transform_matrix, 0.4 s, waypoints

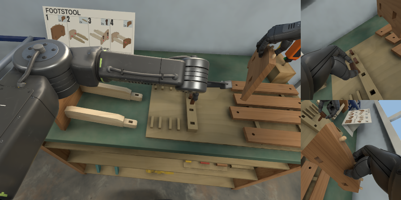R 560 -423 974, 23 -12 -97, 49 87 0, 13, tips 12 23 105, 19 49 106, 4 48 106, -9 36 47, -18 35 43. L 476 -183 879, -4 -24 -97, -99 15 1, 11, tips 13 -22 104, 13 -54 105, 6 -38 53, -8 -34 48, -18 -35 43. Base. Head -4 51. Camera 153 -9 1272, 62 -4 -79, -6 -100 0
right matrix: -0.843 0.487 0.229 0.560 0.472 0.873 -0.123 -0.423 -0.260 0.004 -0.966 0.974; gripper: 0.013; thumb: 0.012 0.023 0.105; index: 0.019 0.049 0.106; middle: 0.004 0.048 0.106; ring: -0.009 0.036 0.047; little: -0.018 0.035 0.043
left matrix: -0.147 -0.988 -0.042 0.476 -0.960 0.152 -0.236 -0.183 0.240 0.005 -0.971 0.879; gripper: 0.011; thumb: 0.013 -0.022 0.104; index: 0.013 -0.054 0.105; middle: 0.006 -0.038 0.053; ring: -0.008 -0.034 0.048; little: -0.018 -0.035 0.043
base: 0.000 0.000 0.000
head: -0.063 0.883

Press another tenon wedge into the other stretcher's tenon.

right matrix: -0.843 0.488 0.229 0.560 0.472 0.873 -0.124 -0.422 -0.260 0.003 -0.966 0.975; gripper: 0.000; thumb: 0.013 0.044 0.098; index: 0.018 0.040 0.102; middle: 0.004 0.036 0.099; ring: -0.009 0.035 0.047; little: -0.018 0.035 0.042
left matrix: -0.157 -0.987 -0.022 0.477 -0.959 0.158 -0.236 -0.098 0.236 -0.016 -0.972 0.952; gripper: 0.000; thumb: 0.015 -0.038 0.099; index: 0.015 -0.039 0.100; middle: 0.006 -0.037 0.053; ring: -0.008 -0.035 0.047
